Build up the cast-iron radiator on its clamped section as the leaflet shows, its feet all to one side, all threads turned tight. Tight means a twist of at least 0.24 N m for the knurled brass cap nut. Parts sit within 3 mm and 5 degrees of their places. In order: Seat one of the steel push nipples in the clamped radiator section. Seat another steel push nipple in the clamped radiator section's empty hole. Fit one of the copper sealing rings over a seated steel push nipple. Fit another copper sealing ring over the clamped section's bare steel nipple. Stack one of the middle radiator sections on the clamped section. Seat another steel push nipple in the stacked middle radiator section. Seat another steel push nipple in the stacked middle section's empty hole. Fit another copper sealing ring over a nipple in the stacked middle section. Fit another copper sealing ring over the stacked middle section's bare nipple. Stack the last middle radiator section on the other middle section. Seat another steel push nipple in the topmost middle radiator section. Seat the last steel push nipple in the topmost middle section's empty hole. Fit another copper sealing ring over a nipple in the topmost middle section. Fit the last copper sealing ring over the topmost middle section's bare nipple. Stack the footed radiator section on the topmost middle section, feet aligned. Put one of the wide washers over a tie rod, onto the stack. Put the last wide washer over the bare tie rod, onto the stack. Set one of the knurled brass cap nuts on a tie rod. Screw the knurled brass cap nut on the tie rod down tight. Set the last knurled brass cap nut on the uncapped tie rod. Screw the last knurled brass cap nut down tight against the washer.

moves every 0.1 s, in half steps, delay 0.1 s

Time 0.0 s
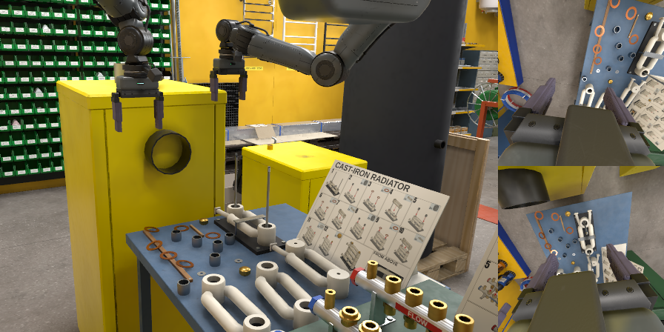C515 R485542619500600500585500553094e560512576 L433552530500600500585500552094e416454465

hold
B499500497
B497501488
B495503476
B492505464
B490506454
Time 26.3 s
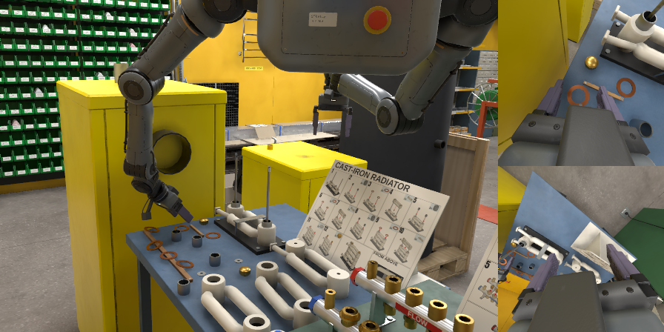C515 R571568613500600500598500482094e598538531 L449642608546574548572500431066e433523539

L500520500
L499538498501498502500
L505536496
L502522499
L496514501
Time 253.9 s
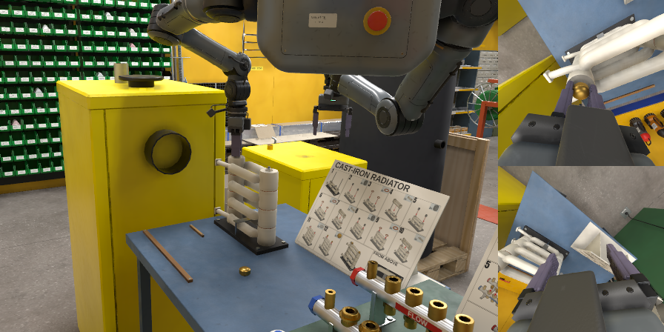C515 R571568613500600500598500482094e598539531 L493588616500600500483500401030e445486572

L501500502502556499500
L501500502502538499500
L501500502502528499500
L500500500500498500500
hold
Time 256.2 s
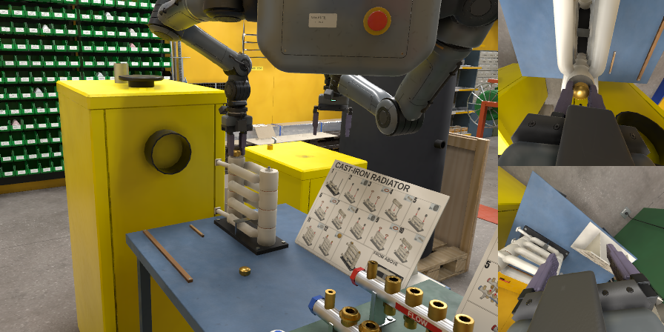C515 R571568613500600500598500482094e598539531 L493588616500600500409500458030e445483573

hold
hold
hold
L497478505500500500504
L495460505
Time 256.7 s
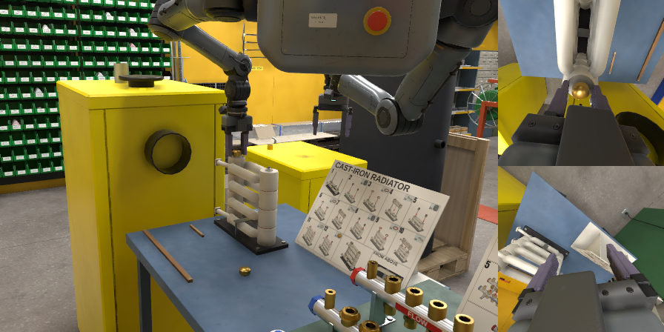C515 R571568613500600500598500482094e598539531 L493588616500600499410500457048e445483573

L498470478
L507492442500502500500
L511502414500504500500
L512502401500504500500
L513500397500504500500e471496477
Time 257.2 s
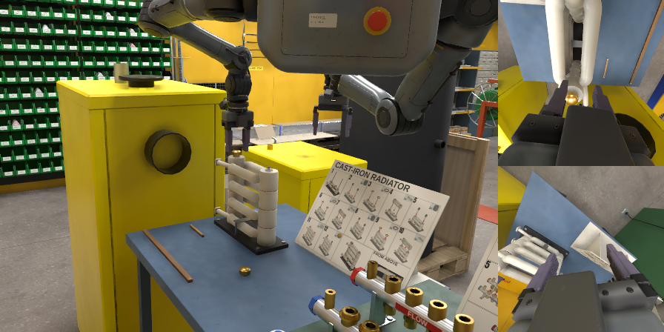C515 R571568613500600500598500482094e598539531 L494583603500600500409500459048e439480569

L513502397498504501500
L513510399498504501500
L511518397500504500500
L512528401500504500500
L511540406498504501500
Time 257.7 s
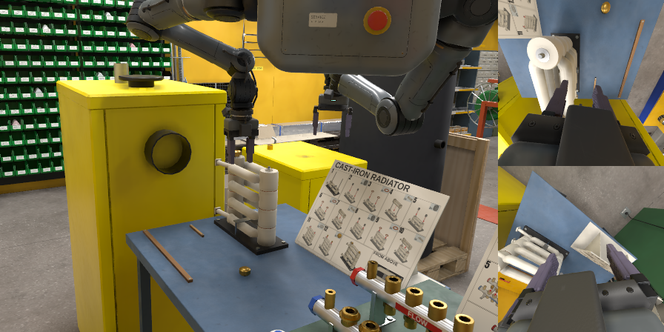C515 R571568613500600500598500482094e598539531 L497585574500600500407500463048e433482564

L513554413499504498500
L511564420499504498500e512542499
L508572425500504500500
L509578435500504500500
L508582440500504500500
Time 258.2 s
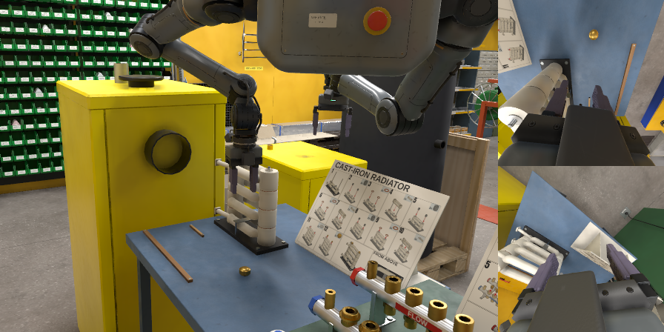C515 R571568613500600500598500482094e598539531 L500602552500600500406500466048e435494563

L507584442500504500500
L507586442500504500500e522556490
L507586444499504498500e526554489
L508584446501504498500e527556486
L506582448e522560473
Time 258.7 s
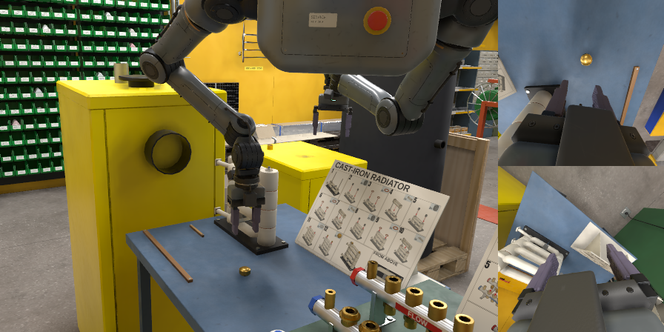C515 R571568613500600500598500482094e598539531 L502626536500600500405500470048e442510560

L504570462500502500500e511554466
L500554479
L500530494
hold
hold
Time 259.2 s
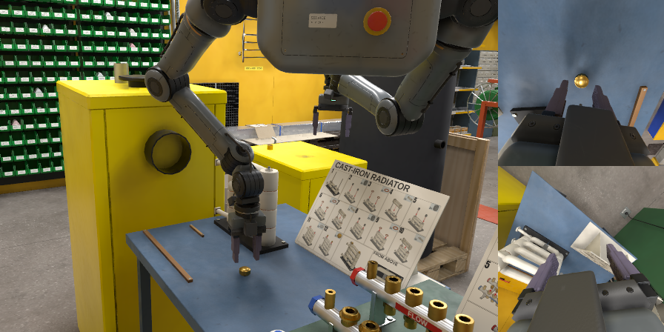C515 R571568613500600500598500482094e598539531 L503641529500600500404500471048e447522555

hold
L500500500
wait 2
L498518499
L498536499
L499538498
L500532500
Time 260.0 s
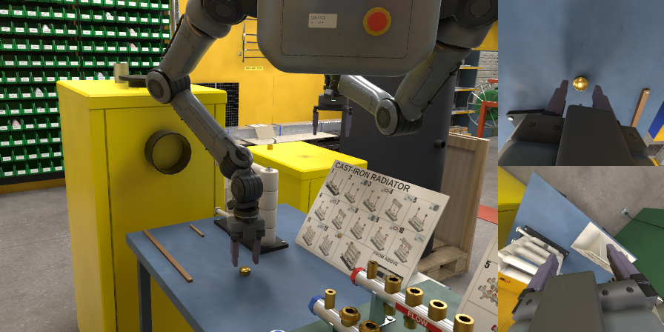C515 R571568613500600500598500482094e598539531 L503645528500600500404500471048e448524554

L498526501500502500500
L500520500
L500510500
hold
hold
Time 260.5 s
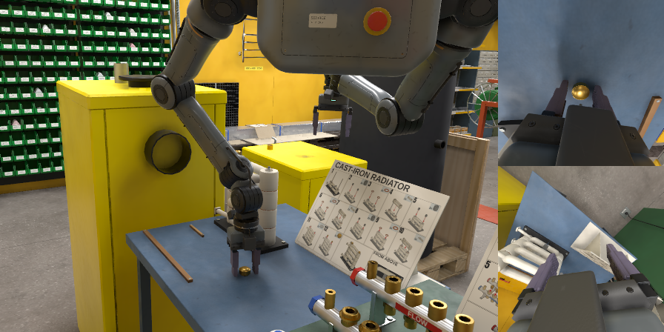C515 R571568613500600500598500482094e598539531 L503651528500600500404500472048e451527553

L500500500500500500460
L500500500500500500460
L500500500500500500460
L500500500500500500460
L500500500500500500468
hold
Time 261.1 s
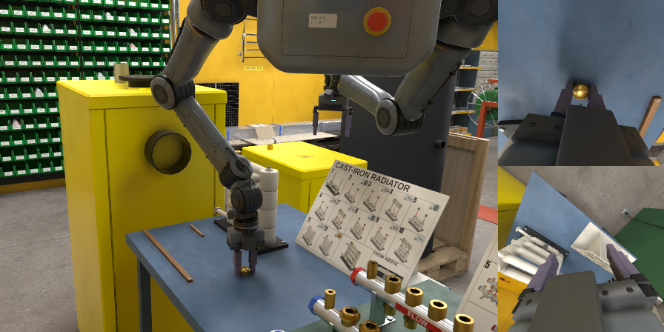C515 R571568613500600500598500482094e598539531 L503651528500600500404500472031e451527553

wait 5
L501470504
L505436511500504500500
L509416531500510500500e478454527
L514410544500514500500e484448533
L518406551500518500500
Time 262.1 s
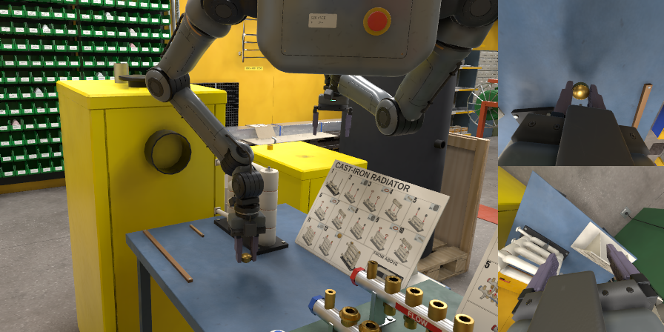C515 R571568613500600500598500482094e598539531 L504639531500600500403500476031e447521556

L518406549500518500500
L516408551501518502500
L518406551501518502500
L518406551498518501500e510446535
L516406551498518501500e512440536
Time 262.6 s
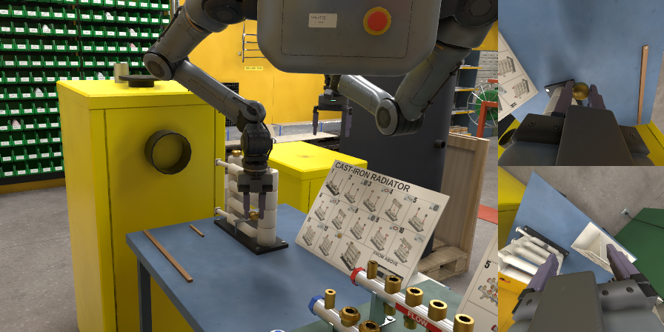C515 R571568613500600500598500482094e598539531 L509613545501600501400501492031e444507564

L518406551501518502500
L518408551501518502500
L518408551500518500500
L519408553500518500500e516426527
L521422561500518500500e525418528
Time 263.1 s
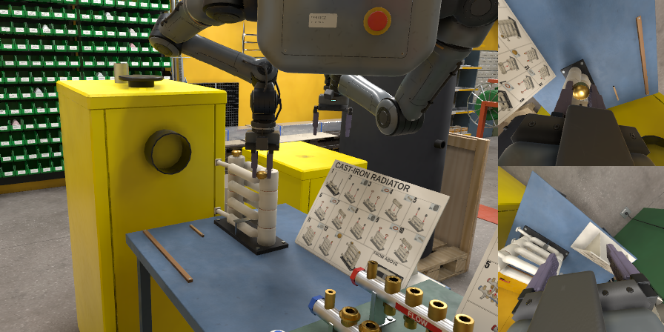C515 R571568613500600500598500482094e598539531 L514587559500600500400500510031e446491572

L524442564500516500500e530424525
L520476550498512501500e526454518
L513502534500508500500
L504510515
hold
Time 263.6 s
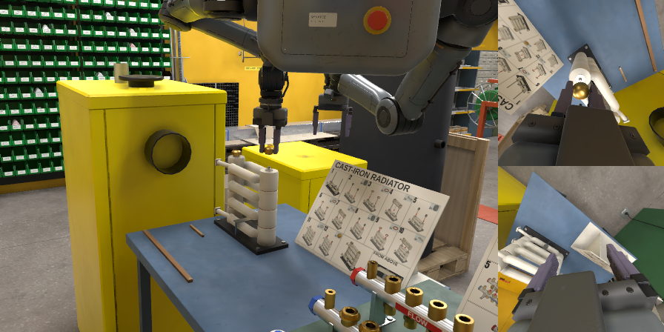C515 R571568613500600500598500482094e598539531 L519576573500600500403500523031e452476578

L500500500
hold
hold
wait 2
L501518502498500501500
L501536502
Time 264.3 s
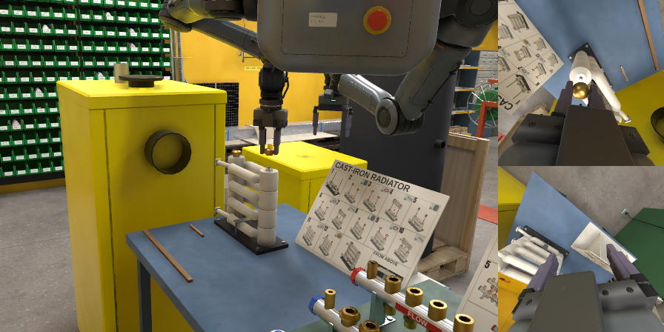C515 R571568613500600500598500482094e598539531 L519577574500600500403500523031e452476578

L502538501
L502530501
L500522500
L498518501
L500512500
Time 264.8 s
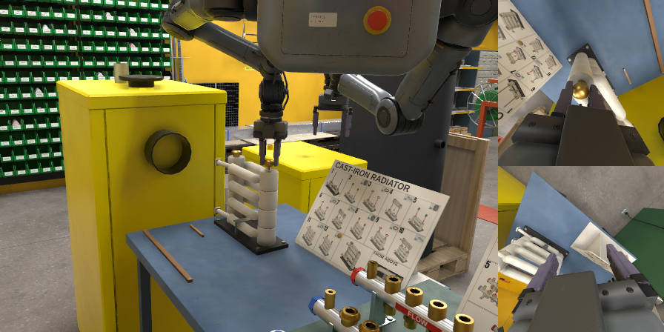C515 R571568613500600500598500482094e598539531 L519585574500600499403500523031e454482578

L500508500
hold
L500504500
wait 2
L500504500500522500500
L500504500502546499500
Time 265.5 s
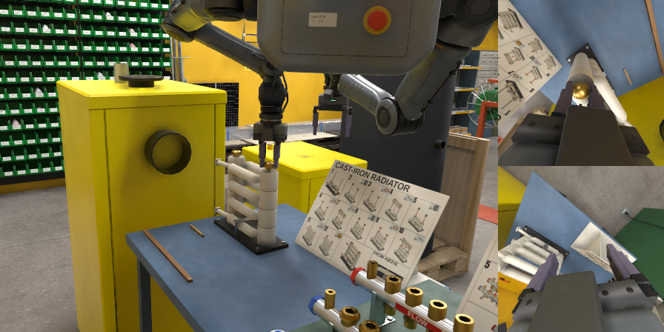C515 R571568613500600500598500482094e598539531 L519587574500600500403500525031e454483578

L500504500502568499500e505488505
L502504499500586500500
L502504499500596500500
L502504499500598500500
L502504499500598500500e512484507
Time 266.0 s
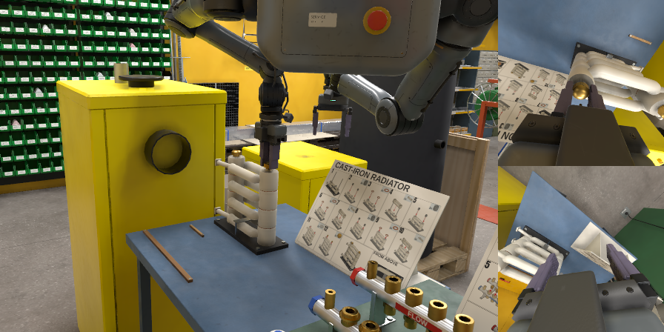C515 R571568613500600500598500482094e598539531 L519587574500600500446500584031e456480579

L502504499499598498500
L502504499499598498500
Re500500500 L502504499500598500500e514482506
L502504499500598500500e507492504
L502504499500598500500e498504501
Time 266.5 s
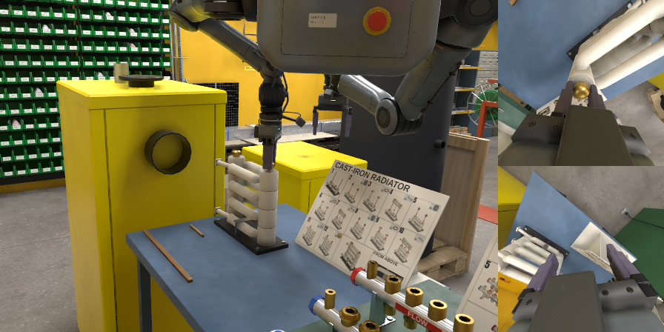C515 R571568613500600500598500482094e598539531 L519587574500600500535500594031e459475581

L502504499500598500500
L502504499499594498511
L502504499499578498500
L502504499500552500500
L500504500500508500500
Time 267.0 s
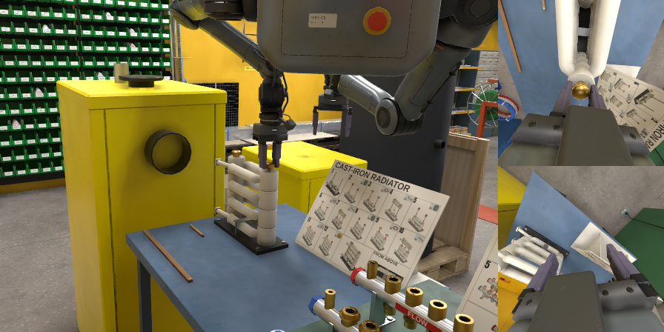C515 R571568613500600500598500482094e598539531 L519587574500600500592500539041e459474581

L498500501500466500500
L498498501500432500500
L502500499500410500500
L502500499500402500500e493514496
L500500500500400500500
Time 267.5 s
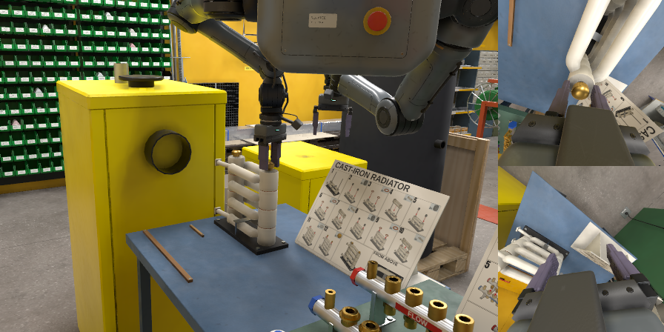C515 R571568613500600500598500482094e598539531 L519587574500600500561500579042e458476580

L501500502500398500500
L500502500500398500500
L500500500500400500500e493512496
L498500501498400501500
L500498500500400500500
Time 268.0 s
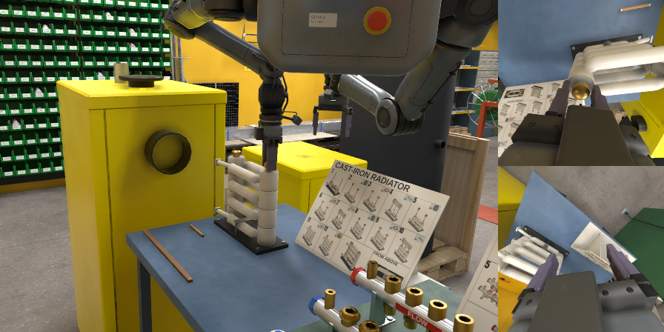C515 R571568613500600500598500482094e598539531 L519587574500600500469500595042e455481579

L499500498501400502500
L499502498500400500500
L501500502500400500500e495512495
L501500502500400500500
L502500499500400500500
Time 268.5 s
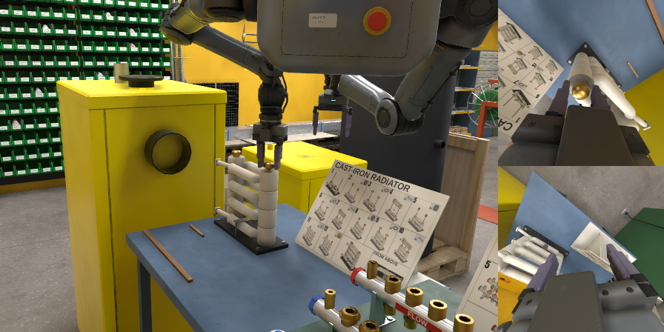C515 R571568613500600500598500482094e598539531 L519587574500600500404500529042e453485577

L499500498498400501500
L500500500498400501500e497510497
L500500500501398502500
L500500500501400502500
L500502500500400500500
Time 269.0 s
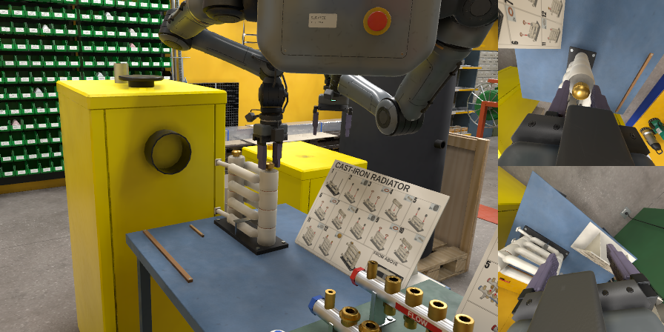C515 R571568613500600500598500482094e598539531 L519587574500600500422500437042e452489576

L498500501500400500500e496510495
L500500500500400500500
L501500502500398500500e503492503
L500500500498400501500
L500498500500400500500e500500500
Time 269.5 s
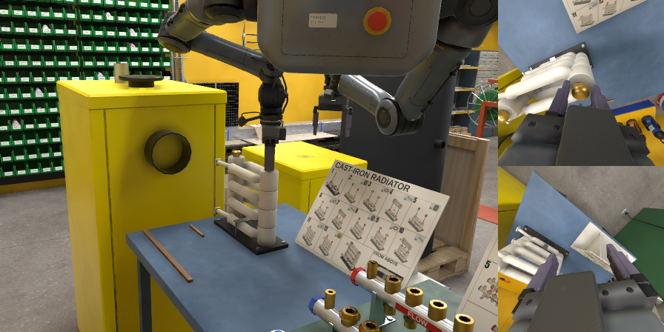C515 R571568613500600500598500482094e598539531 L519587574500600500507500400042e451491575

L499502498500398500500
L500500500500400500500e502496501
L500500500500400500500e505488505
L501500502500404500460
L500500500498420501460
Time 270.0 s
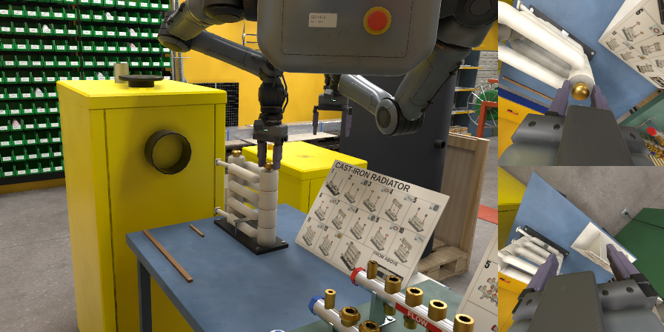C515 R571568613500600500598500482094e598539531 L519587574500600500586500449042e451490575

L499500498498444501460
L500500500500470500500
L500500500500490500463
hold
hold
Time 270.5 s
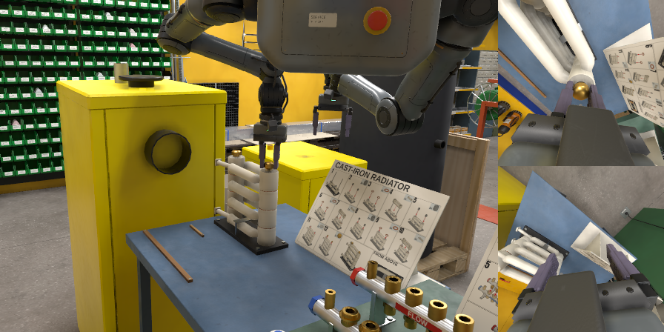C515 R571568613500600500598500482094e598539531 L519587574500600500599500483031e451492575

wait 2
L500500500502522499500
L500500500502548499500
L500500500500572500500e506486507
L500500500500590500500
L500500500500598500500
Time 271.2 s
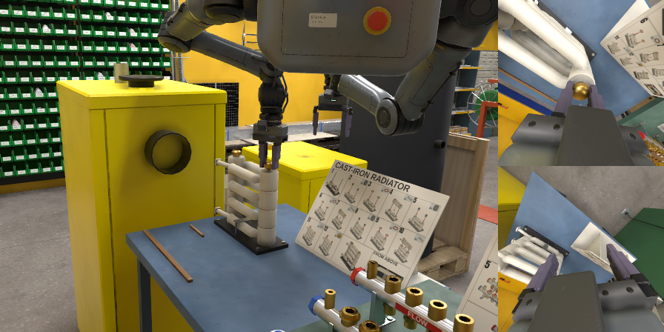C515 R571568613500600500598500482094e598539531 L519587574500600500583500444031e451490575

L500500500500600500500
L500500500500600500500e506484507
L500500500500600500500
L500500500500600500500
L500500500502600499500e508484506
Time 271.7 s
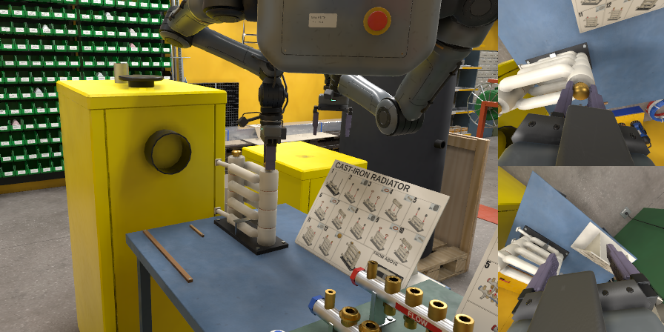C515 R571568613500600500598500482094e598539531 L519587574500600500501500400031e452487577

L500500500502602499500
L500500500500602500500
L500500500500600500500e512482507
L501500502502600499500
L501500502502600499500
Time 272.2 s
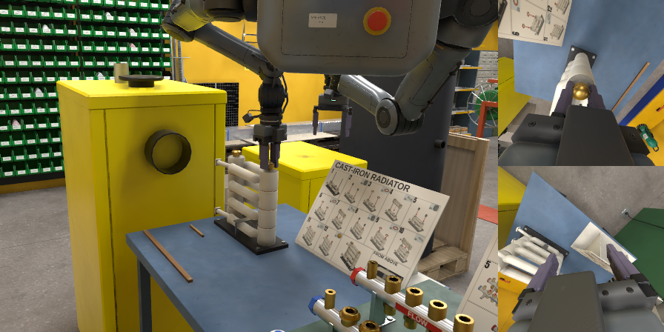C515 R571568613500600500598500482094e598539531 L519587574500600500418500442031e454482578

L501500502502600499500
L501500502502600499500e512484505
L501500502502602499500
L501500502502602499500
L502500501500600500500e510482507
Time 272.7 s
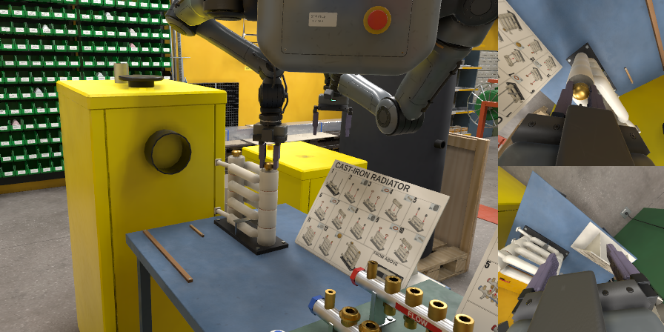C515 R571568613500600500598500482094e598539531 L519587574500600500406500535031e457478580

L502500501500600500500
L502500501502600499500e505492503
L502500501502600499500e498504499
L502500501500600500500
L502500501500602500500e498500501
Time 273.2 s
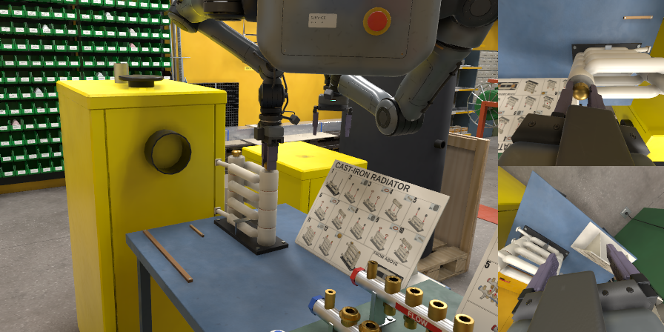C515 R571568613500600500598500482094e598539531 L519587574500600500475500597031e458476581

L502500501500602500500
L502500499500600500500
L502500499500600500500e496506499
L502500499500600500500
L502500499499598498512
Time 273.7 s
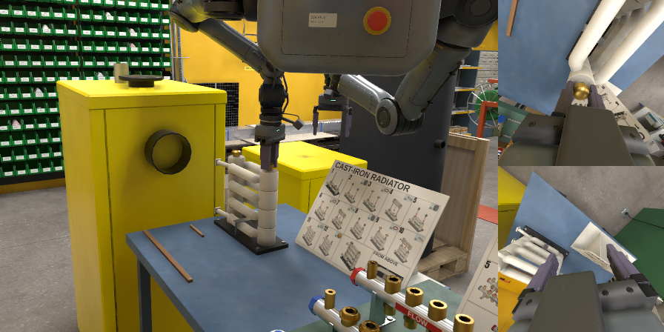C515 R571568613500600500598500482094e598539531 L519587574500600500565500576030e459475581

L502500499500580500500
L502500499502552499500
L502500499500508500500
L502500499500466500500
L500500500500430500500
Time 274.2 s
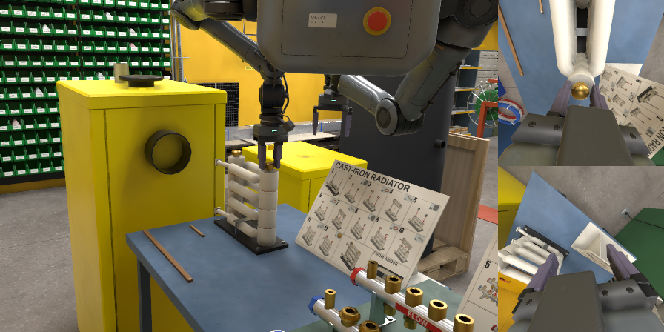C515 R571568613500600500598500482094e598539531 L519587574500600500591500541042e460474581

L498500501499408498500
L498500501500400500500
L500500500500400500500
L500500500500400500500
L500500500500400500500
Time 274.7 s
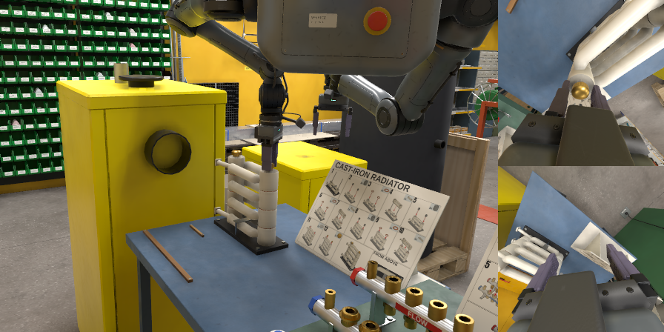C515 R571568613500600500598500482094e598539531 L519587574500600500526500597042e456479580

L500502500500400500500e493512496
L500500500500400500500
L500500500500400500500
L500500500500400500500
L500500500500400500500
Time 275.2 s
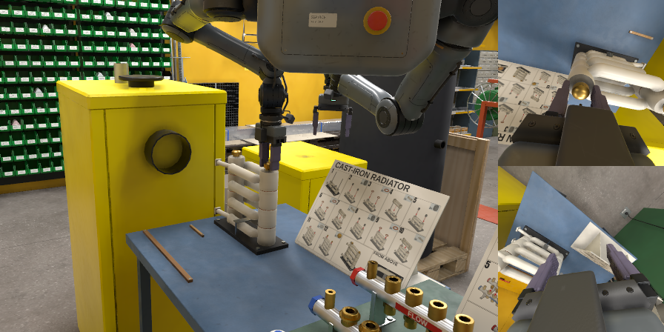C515 R571568613500600500598500482094e598539531 L519587574500600500435500576042e454483578

L500500500500398500500e493510496
L500502500500398500500
L500500500500400500500
L500500500500400500500
L500500500500400500500e497510497
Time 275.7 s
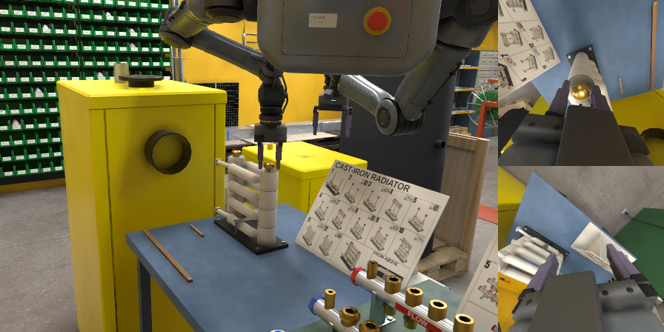C515 R571568613500600500598500482094e598539531 L519587574500600500400501490042e452488576

L500500500500400500500
L500500500500400500500
L500500500498400501500
L500500500498400501500
L500500500500398500500e502496501
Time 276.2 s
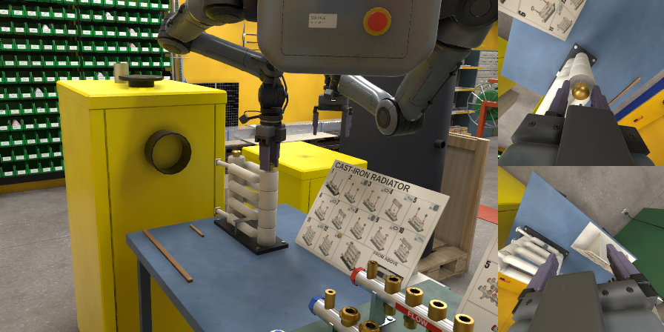C515 R571568613500600500598500482094e598539531 L519587574500600500451500413042e451491575

L500500500500400500500e504486505
L500500500500400500500
L500500500500400500500e497508497
L500500500500400500500e501496502
L500500500500400500500e504490505
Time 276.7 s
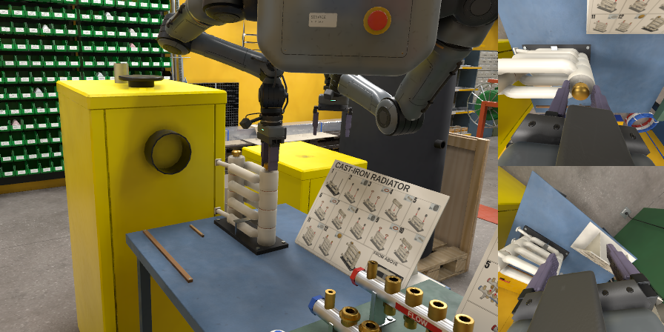C515 R571568613500600500598500482094e598539531 L519587574500600501544500410042e451492575

L500500500500400500500
L500500500500402500460
L500500500499420498460e496508495
L500500500500444500460
L498500501500470500462
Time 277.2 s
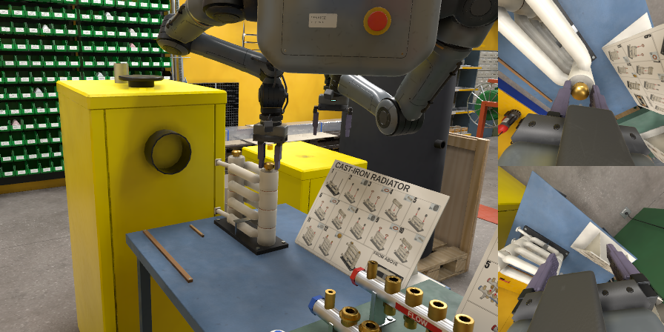C515 R571568613500600500598500482094e598539531 L519587574500600501597500474032e451492574

hold
hold
hold
hold
L500500500498520501500
L500500500498546501500
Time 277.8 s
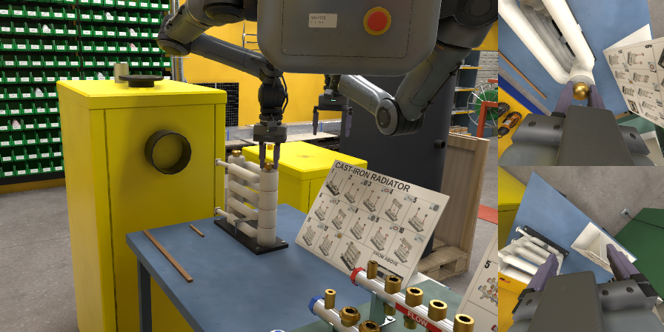C515 R571568613500600500598500482094e598539531 L519587574500600500598500480031e450493574

L500500500500572500500
L500500500500590500500e506486507
L500500500500598500500
L500500500500600500500
L500500500500600500500e506484507
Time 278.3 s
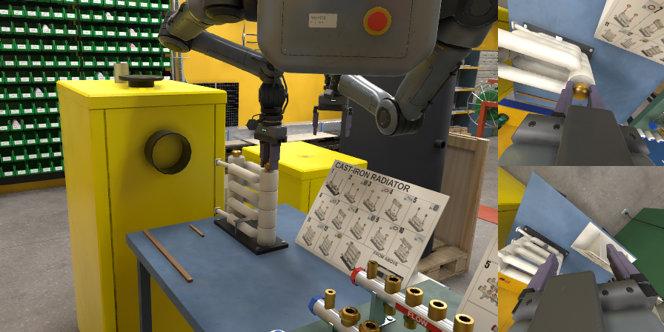C515 R571568613500600500598500482094e598539531 L519587574500600500556500417030e451490575

L500500500500600500500
L500500500500602500500
L500500500500602500500e506484507
L500500500500600500500
L500500500500600500500
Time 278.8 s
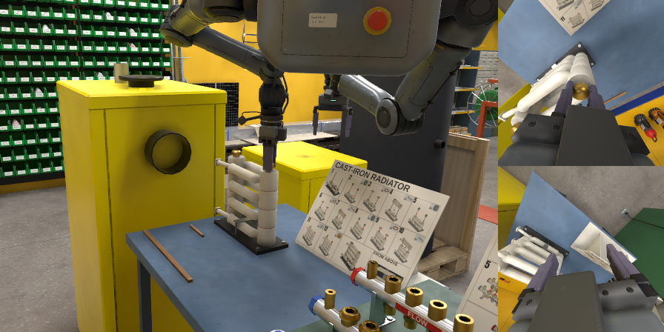C515 R571568613500600500598500482094e598539531 L519588574500600500464500407030e453486577

L500500500500602500500e504486505
L501500502500600500500
L501500502500600500500e506482507
L501500502499600498500
L501500502499600498500
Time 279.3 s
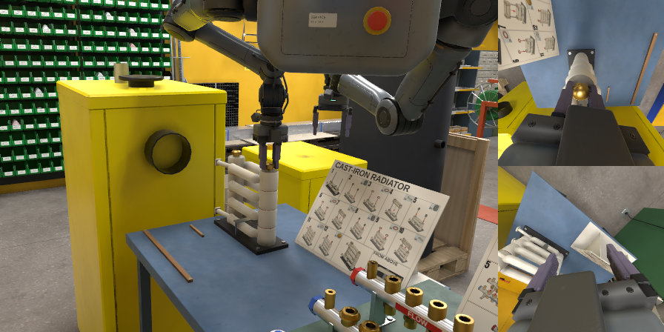C515 R571568613500600500598500482094e598539531 L519588574500600500403500477030e455482579

L501500502500600500500e510480507
L501500502500602500500
L502500501499602498500
L502500501499600498500
L502500501499600498500e512482505
